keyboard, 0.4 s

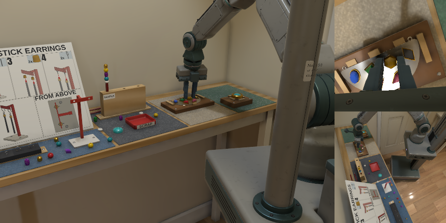R 92 418 1239, -4 99 15, 97 0 25, 21. Camera 455, 0 37 93, 100 -1 0

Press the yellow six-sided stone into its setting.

> w1 k7 l2
